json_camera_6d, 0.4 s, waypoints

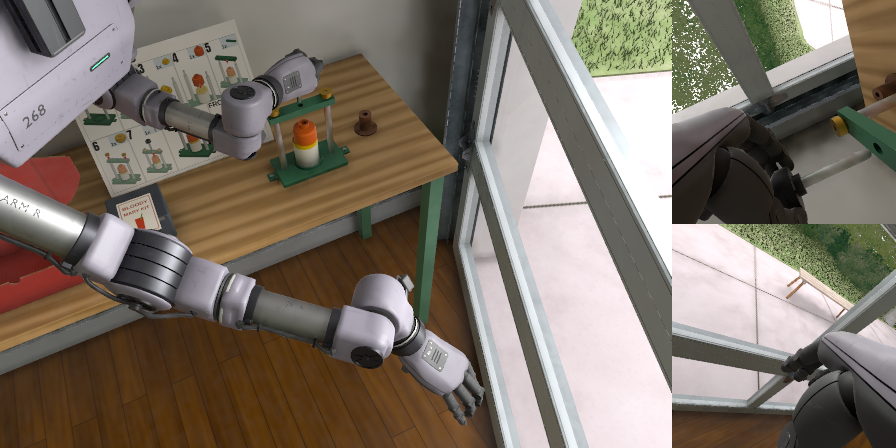R 174 262 935, 7 64 77, 89 30 -33, 96, tips 15 -12 123, 26 105 124, 5 106 125, -16 106 122, -40 102 103. L -85 -320 1159, -13 -57 81, -98 19 -3, 35, tips 15 -22 124, 23 -72 125, 5 -72 125, -12 -43 56, -28 -40 51. Base. Camera 961, -7 -64 -77
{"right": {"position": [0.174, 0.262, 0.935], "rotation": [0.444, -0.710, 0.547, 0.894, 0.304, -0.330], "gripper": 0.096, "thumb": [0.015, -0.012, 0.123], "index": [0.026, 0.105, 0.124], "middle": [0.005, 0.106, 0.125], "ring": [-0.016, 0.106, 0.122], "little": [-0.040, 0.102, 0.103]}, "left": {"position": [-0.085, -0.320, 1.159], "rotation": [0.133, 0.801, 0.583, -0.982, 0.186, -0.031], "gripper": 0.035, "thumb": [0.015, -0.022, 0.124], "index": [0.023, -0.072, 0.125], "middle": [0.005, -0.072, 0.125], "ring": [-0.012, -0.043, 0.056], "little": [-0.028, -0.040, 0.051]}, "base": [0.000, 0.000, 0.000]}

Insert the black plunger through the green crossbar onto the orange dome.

{"right": {"position": [0.174, 0.263, 0.935], "rotation": [0.444, -0.710, 0.547, 0.893, 0.304, -0.330], "gripper": 0.096, "thumb": [0.015, -0.012, 0.123], "index": [0.026, 0.105, 0.124], "middle": [0.005, 0.106, 0.125], "ring": [-0.016, 0.106, 0.122], "little": [-0.040, 0.102, 0.103]}, "left": {"position": [-0.083, -0.308, 1.175], "rotation": [0.138, 0.797, 0.588, -0.980, 0.195, -0.035], "gripper": 0.021, "thumb": [0.018, -0.042, 0.119], "index": [0.022, -0.061, 0.123], "middle": [0.005, -0.063, 0.122], "ring": [-0.012, -0.042, 0.056], "little": [-0.028, -0.040, 0.051]}, "base": [0.000, 0.000, 0.000]}
